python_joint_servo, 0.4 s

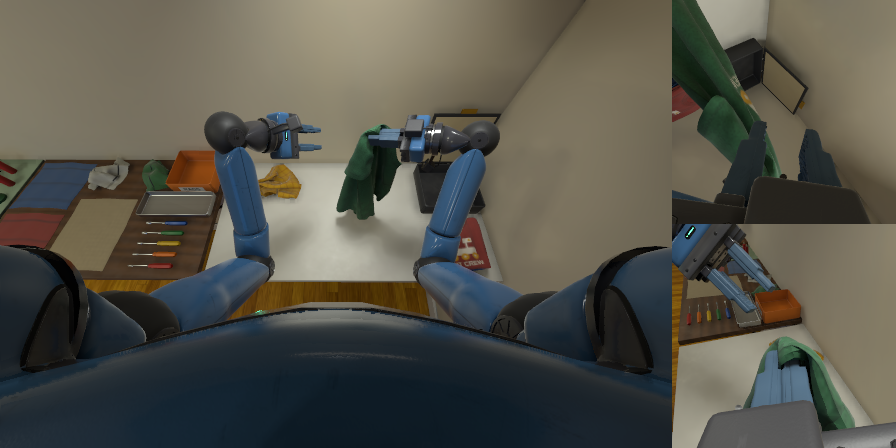R joints 12 22 120 74 -98 -51, 539 -95 480, 33 90 -28, 94 -28 22, 3. L joints -2 23 130 41 -103 104, 552 57 465, 53 -66 -53, 72 2 69, 30. Torso joints 755. Base. Head 0 63. Camera 94 0 881, 45 0 -89, 0 -100 0
right.servo_j([0.206, 0.378, 2.101, 1.283, -1.703, -0.893])
right.gripper.move(0.003)
left.servo_j([-0.033, 0.400, 2.267, 0.716, -1.793, 1.818])
left.gripper.move(0.030)
torso.move(0.755)
base.move(0.000, 0.000, 0.000)
head.move(0.003, 1.098)

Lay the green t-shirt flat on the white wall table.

right.servo_j([0.179, 0.381, 2.198, 1.134, -1.720, -0.977])
right.gripper.move(0.006)
left.servo_j([0.000, 0.390, 2.285, 0.743, -1.808, 1.813])
left.gripper.move(0.036)
